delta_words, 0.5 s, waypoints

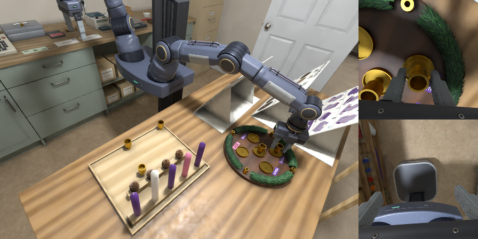R -416 307 818, 0 100 0, -72 0 70, 110. L 479 586 470, 0 100 0, 93 0 -37, 36. Base. Camera 643, 6 69 72, 100 -9 0

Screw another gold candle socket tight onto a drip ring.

R right 0 tipaway 0 L right 0 ccw 28 B500500500
